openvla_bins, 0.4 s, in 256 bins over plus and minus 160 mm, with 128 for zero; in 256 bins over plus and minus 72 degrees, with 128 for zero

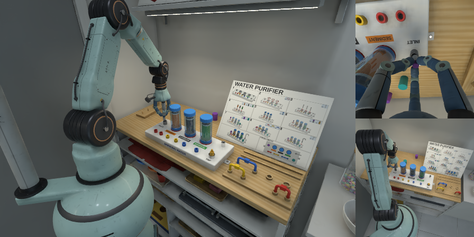R -78 -24 1079, 6 88 48, -24 -45 86, 9, tips 0 -10 146, 11 7 146, -12 7 146. Base. Camera 591, -5 -88 -48

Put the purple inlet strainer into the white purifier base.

128 128 129 128 128 128 0 128 128 128 128 128 128 128 128 128 128 128 128
